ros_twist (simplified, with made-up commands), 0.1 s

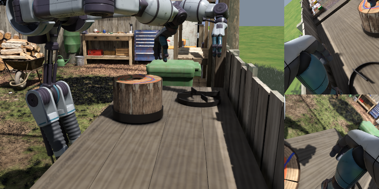R 575 131 1133, 0 0 -100, -68 73 0, 70, tips 22 13 154, 30 103 155, 6 104 154. L 832 329 1145, 0 0 -100, -16 99 0, 85, tips 21 -5 153, 30 -110 155, 6 -111 155. Base. Camera 1059 -1359 1344, -36 90 -26, 93 37 -1

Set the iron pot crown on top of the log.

right_twist: {linear: {x: 0.011, y: 0.027, z: -0.026}, angular: {x: 0.00, y: 0.00, z: 0.00}}
right_gripper: {position: 0.070}
right_thumb: {thumb_x: -0.001, thumb_y: 0.017, thumb_z: 0.000}
right_index: {index_x: 0.000, index_y: 0.000, index_z: 0.000}
right_middle: {middle_x: 0.000, middle_y: 0.000, middle_z: 0.000}
left_twist: {linear: {x: 0.002, y: 0.012, z: -0.037}, angular: {x: 0.00, y: 0.00, z: 0.00}}
left_gripper: {position: 0.085}
left_thumb: {thumb_x: 0.005, thumb_y: -0.016, thumb_z: 0.000}
left_index: {index_x: 0.000, index_y: 0.000, index_z: 0.000}
left_middle: {middle_x: 0.000, middle_y: 0.000, middle_z: 0.000}
cmd_vel: {linear: {x: 0.000, y: 0.000}, angular: {z: 0.00}}
